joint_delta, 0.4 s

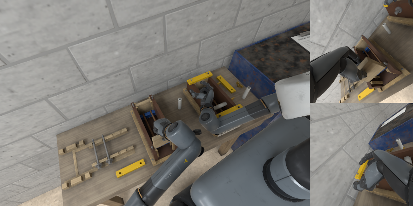R joints 21 55 -77 105 -38 -96 -154, 520 -268 193, 98 2 -21, 2 -100 -1, 39, tips 17 8 123, 27 84 125, 6 44 75, -13 40 66. L joints 17 30 -66 132 -11 -103 55, 389 44 210, 3 24 -97, -98 17 1, 12, tips 17 -30 124, 25 -59 126, 6 -58 124, -14 -43 56. Torso joints 825. Base. Camera 99 185 931, 52 -23 -82, -53 -84 -10

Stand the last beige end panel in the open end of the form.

R500500500500500500500499t500500500i500501500m500500499r500500500 L494507494490495518508488t506466485i498521491m500515492r500500500 B500500500
